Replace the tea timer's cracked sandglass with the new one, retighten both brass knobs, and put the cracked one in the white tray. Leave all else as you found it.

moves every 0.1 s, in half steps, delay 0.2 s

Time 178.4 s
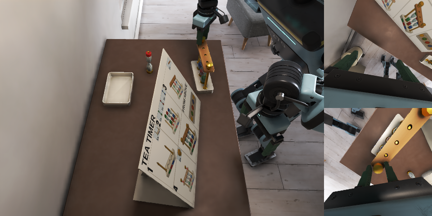C554 R538669460500600500451500413036e530626536 L561656340500600500466500594110e633617316

R500500500500390500500
R500500500500390500500
R502500500500390498500e498510500
R500500500500390498500
R500500500500398500500
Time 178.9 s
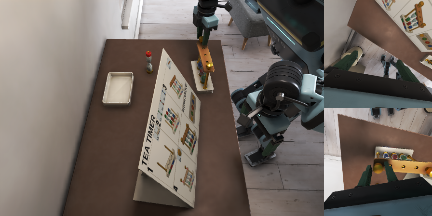C554 R539669460500600500548500413036e529631535 L561656340500600500466500594110e633617316

R500502500500436500500
R500500500500476500480
hold
R500500500500508500500
R500500500500546500500
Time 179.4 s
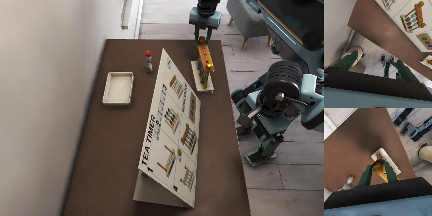C554 R539669460500600500593500464033e529633534 L561656340500600500466500594110e633617316

R500500500502586500500e502484502
R500500500502606500500
R500500500500610502500
R500500500500610502500e503482506
R500500500500610500500
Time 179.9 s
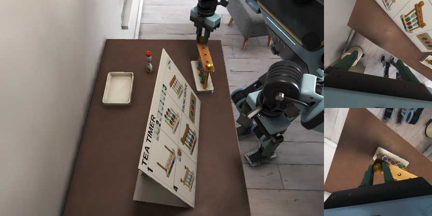C554 R539669460501600500563500422025e529631535 L561656339500600500466500594110e633617316

R500500500500610500500
R500500500502610500500
R500500500502610500500e503482504
R500500500500610500500
R500500500500610500500
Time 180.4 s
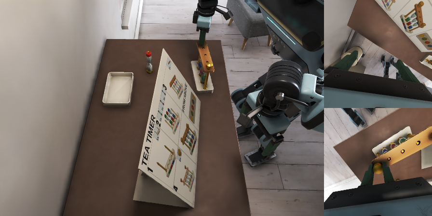C554 R539669460500600500467500406025e530627536 L561656340500600500466500594110e633617316

R500500500502610500500e504482503
R500500500502610500500
R500500500500610500500
R500500500500610500500e506480501
R500500500500610500500
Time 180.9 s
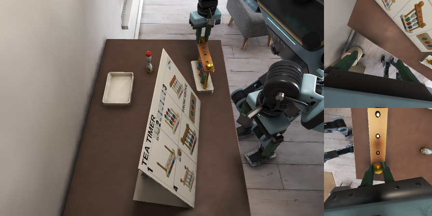C554 R539669460500600500402500479025e531623536 L561656340500600500466500594110e633617316

R500500500500610500500
R500500500502610500500e506478501
R500500500502610500500
R500500500502610500500
R500500500502610502500
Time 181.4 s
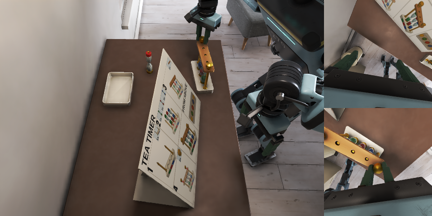C554 R539669460500600500424500565025e532618537 L561656340500600500466500594110e633617316

R500500500502610502500e506478497
R500500500502610500500
R500500500500610500500
R500500500500610500500e510474499
R500500500502604500500
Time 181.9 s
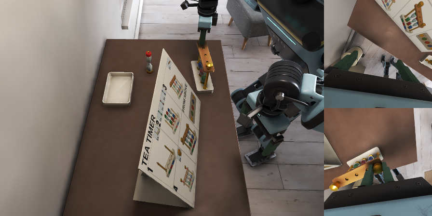C554 R539669460500600500525500597025e534613537 L561656340500600500466500594110e633617316

R500500500502566500500
R500500500500524500500
hold
hold
R500500500500500500511
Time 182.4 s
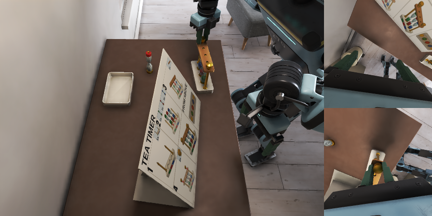C554 R539669460500600500582500558025e536609537 L561656340500600500466500594110e633617316

R500500500500492500500
R500500500500454500500
R500500500500414500500
R500502500500394500500
R500502500500390500500e494518501
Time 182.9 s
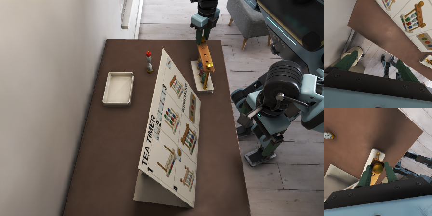C554 R539669460500600500573500568036e535610537 L561656339500600500466500594110e633617316

R500500500500390500500
R500498500500390498500
R500500502500390498500e494516497
R500502500500390500500
R500500500500390502500
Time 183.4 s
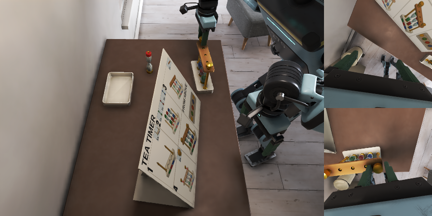C554 R539669460500600500472500596036e533616537 L561656339500600500466500594110e633617316

R500500500500390500500
R500500500500390498500e496514501
R498500500500390500500
R500500500500390500500
R500500500500390500500
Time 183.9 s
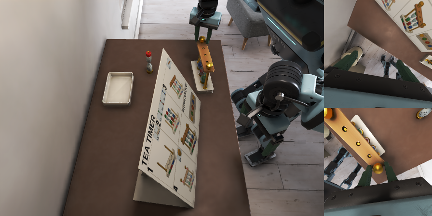C554 R539669460500600500404500527036e532620536 L561656340500600500466500594110e633617316

R500502500500390498500e496514497
R500500500500390498500
R500500500500390500500
R500500500500390500500e496514497
R500500500500390500500
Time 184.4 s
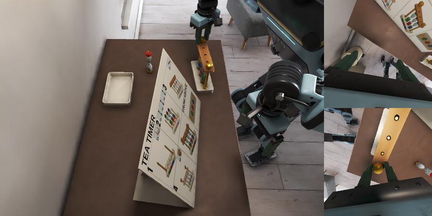C554 R539669460500600500420500439036e530625536 L561656340500600500466500594110e633617316

R500500498500390500500
R500502500500390498500e497514496
R500500500500390498500
R500500500500390500500
R500500500500390500500e498510500
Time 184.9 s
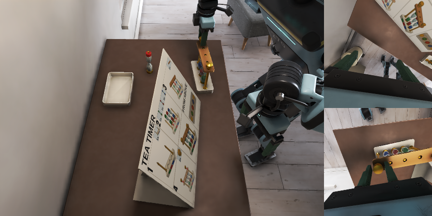C554 R538669460500600500520500402036e529629535 L561656339500600500466500594110e633617316

R500500500500390500500
R500500500500398500500
R502502500500434500500
R500500500500476500480
hold
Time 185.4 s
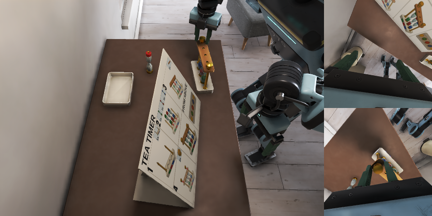C554 R539669460500600500592500460036e529633534 L561656340500600500466500594110e633617316

R500500500500508500500
R500500500500546500500
R500500500500586500500e502486500
R500500500500606500500
R500500500500610500500e504482503
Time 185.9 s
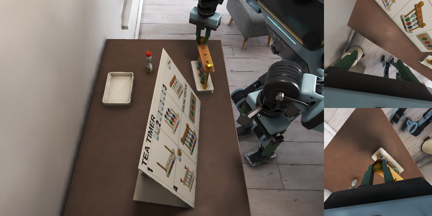C554 R539669460500600500583500445025e529633534 L561656340500600500466500594110e633617316

R500500500500610500500
R500500500500610500500
R500500500500610500500e504484503 Le500502500
R500500500502610500500
R500500500502610500500
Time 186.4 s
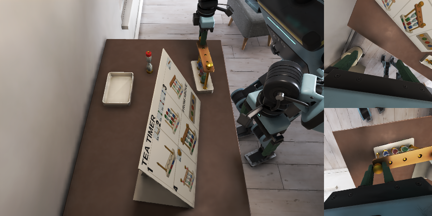C554 R539669460500600499497499400025e530629535 L561656340500600500466500594110e633617316

R500500500500610500500e504484501
R500500500500610500500
R500500500502610500500e504482503
R500500500502610500500
R500500500500610500500e506480503
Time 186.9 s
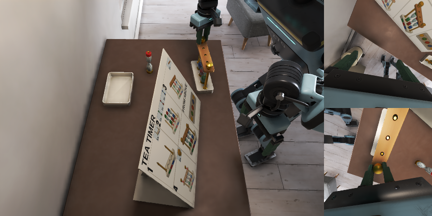C554 R539669460500600500419500442025e530625536 L561656340500600500466500594110e633617316

R500500500500610500500
R500500500500610500500
R500500500500610500500e506480501
R500500500502610500500
R500500500502610500500
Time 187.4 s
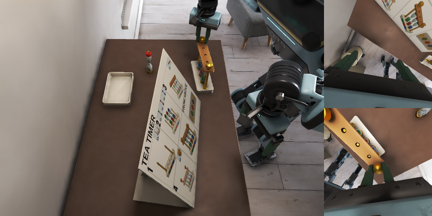C554 R539669460500600500412500548025e532621537 L561656340500600500466500594110e633617316

R500500500502610500500
R500500500502610502500e506480501
R500500500502610502500
R500500500502610500500e508474497
R500500500500610500500
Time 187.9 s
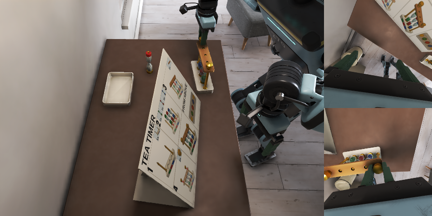C554 R539669460500600500495500600025e533616537 L561656340500600500466500594110e633617316

R500500500500610500500
R500500500500602500500
R500500500500566500500
hold
hold
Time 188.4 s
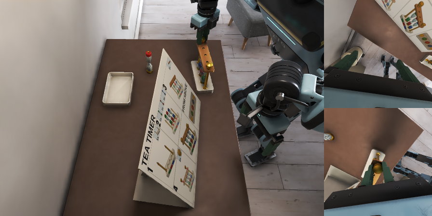C554 R539669460500600500579500562025e535611537 L561656340500600500466500594110e633617316

hold
R500500500500500500511
R500500500500494500500
R500500500500458500500e498504498
R500500500500418500500
R500500500500398500500
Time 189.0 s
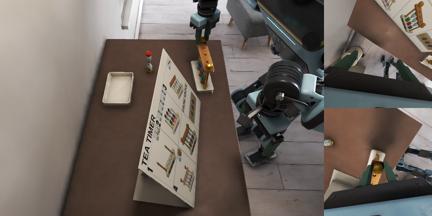C554 R539670460500600500581500559036e535611537 L561656340500600500466500594110e633617316

R500500500500394500500e494516499
R500500500500394500500
R500500500500396500500
R500502502500396500500e494518499
R500502500500396500500
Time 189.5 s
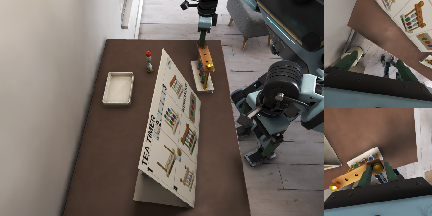C554 R539669460500600500506500600036e534615537 L561656340500600500466500594110e633617316

R500500500500394500500
R500500500500394500500e496514499
R498500500500396500500
R500500500500396500500
R500500500500394500500e497512496
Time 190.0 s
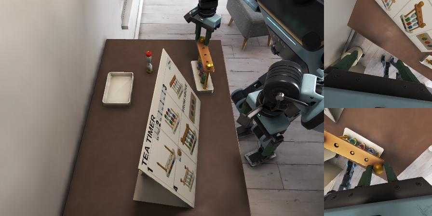C554 R539670460500600500421500561036e532619537 L561656340500600500466500594110e633617316

R500500500500394500500
R500500500500396498500
R500502500500396498500
R500500500500394500500e496514497
R500500500500394500500
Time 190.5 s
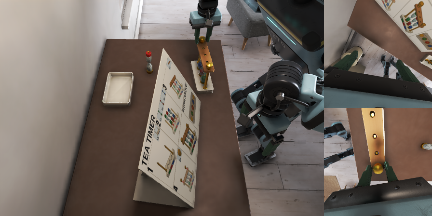C554 R539670460500600500405500469036e531624536 L561656340500600500466500594110e633617316

R500500500500396500500
R500500500500396500500e498510500
R500500500500394500500
R500500500500394500500
R500500500500396498500
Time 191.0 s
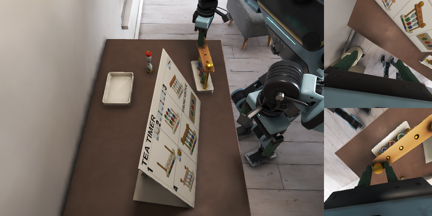C554 R538670460500600500472500404036e530628536 L561656340500600500466500594110e633617316

R500500500500396498500e499508496
R500500500500394500500 Le500500500
R500500500500394500500
R502502500500396500500e497516494
R500498498500404500500
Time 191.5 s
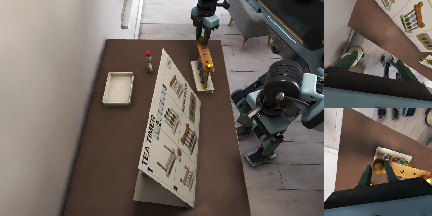C554 R538669460500600500564500423036e529631535 L561656340500600500466500594110e633616316

R500500500500438500500
R500500500500476500480
hold
hold
R500500500
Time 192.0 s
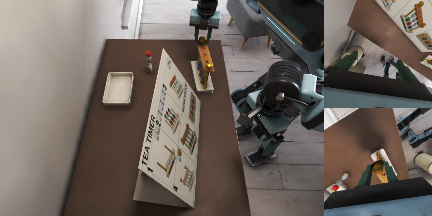C554 R539669460500600500598500479032e529634534 L561656340500600500466500594110e633617316

hold
hold
R500500500500546500500e502490502
R500500500500592500500
R500500500500608500500
R500500500500610500500e504482503
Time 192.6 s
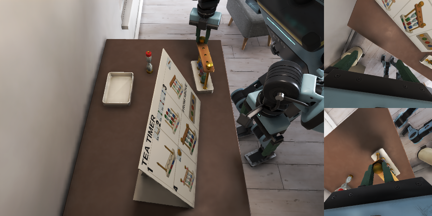C554 R539669460500600500591500458025e529633534 L561656340500600500466500594110e633617316

R500500500500610500500
R500500500502610500500
R500500500502610500500e502484502
R500500500500610502500
R500500500500610502500
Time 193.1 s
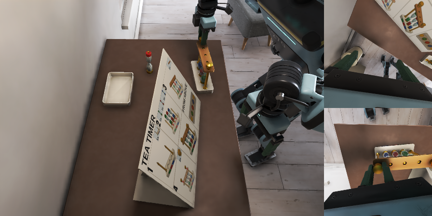C554 R539669460501600500512500401025e529630535 L561656340500600500466500594110e633617316

R500500500500610500500e504484501
R500500500500610500500
R500500500500610500500e504484501
R500500500500610500500
R500500500500610500500e506478501
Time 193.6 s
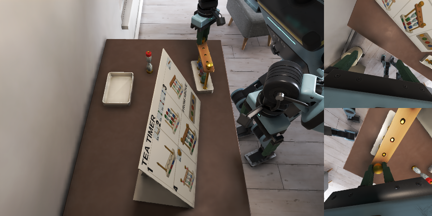C554 R539670460500600500422500438025e530626536 L561656340500600500466500594110e633617316

R500500500500610500500
R500500500500612500500
R500500500500612500500
R500500500500606500500e506480501
R500500500502584500500
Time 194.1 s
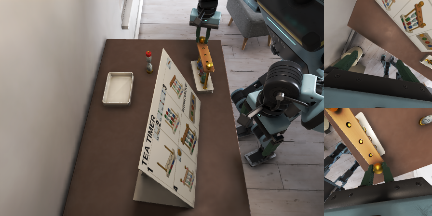C554 R539670460500600500406500535025e531621537 L561656340500600500466500594110e633617316

R500500500502562500500
R500500500500550500500
R500500500500548500500
R500500500500548500500
R500500500500548500500
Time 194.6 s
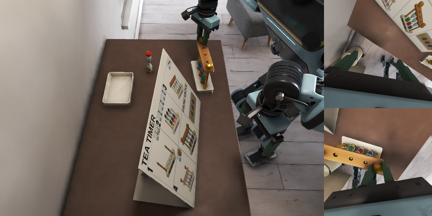C554 R539670460500600500447500585025e532618537 L561656340500600500466500594110e633617316

R500500500500548500500e504488501
R500500500500546500500
R500500500500494500500
hold
hold
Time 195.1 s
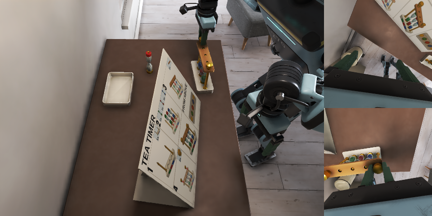C554 R539670460500600500484500599025e533616537 L561656340500600500466500594110e633617316

hold
hold
R500500500500514500500
R500500500500532500500
R500500500500540500500
R500500500500538500500
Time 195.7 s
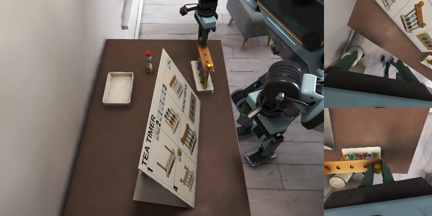C554 R539670460500600500477500597025e533617537 L561656340500600500466500594110e633617316

R500500500500524500500
hold
hold
hold
hold
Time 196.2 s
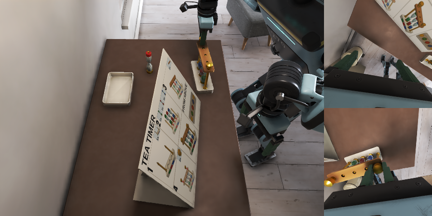C554 R539670460500600500501500600025e533616537 L561656340500600500466500594110e633617316

R500500500500502500517
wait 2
R500496500
R498476500
R490458499500500500504
R456468494
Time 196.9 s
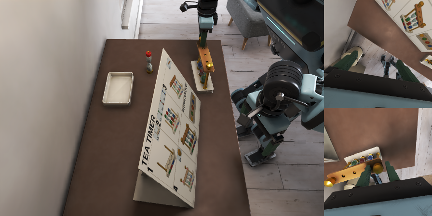C554 R539669460500600500502500600042e533616537 L561656340500600500466500594110e633617316

R419492487e494504485
R397510486e489512476
R393516484e488514472
R393518486
R391518484500498502500
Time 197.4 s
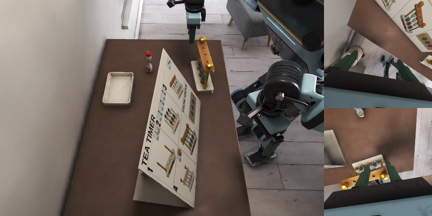C554 R524664458501600500502500600046e533615534 L561656340500600500466500594110e633617316

R391518484
R393518486
R407516488
R427514490
R451508491
